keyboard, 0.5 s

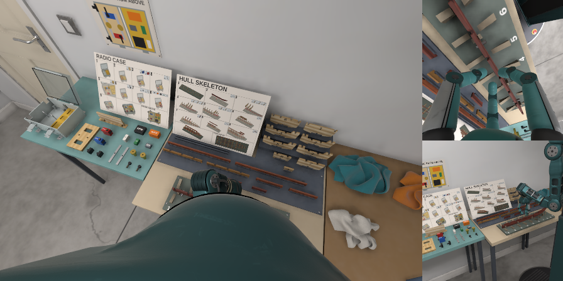R 51 752 194, -1 100 -4, -98 -2 -19, 25, tips 0 -21 153, 18 10 153, -18 11 153. Base. Camera 1642, 0 85 53, 100 0 0

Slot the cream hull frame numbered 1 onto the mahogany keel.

B 37 0 0.0
